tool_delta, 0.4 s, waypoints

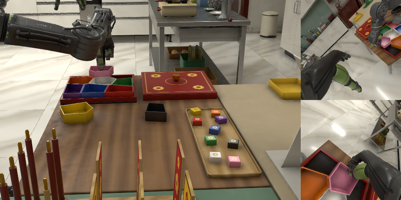R -205 435 1468, 2 98 -22, -13 22 97, 0, tips 15 40 124, 24 54 125, 6 53 125, -10 43 56, -22 42 51. L -357 221 1666, 0 100 0, -100 0 4, 96, tips 15 12 123, 21 -106 124, 4 -106 125, -13 -107 122, -28 -104 102. Base. Camera 495, 0 37 93, 100 1 0

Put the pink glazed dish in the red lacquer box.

R500501503500500500500t500517493i498492497m500491495r500500501l500500500 L500500500 B500500500
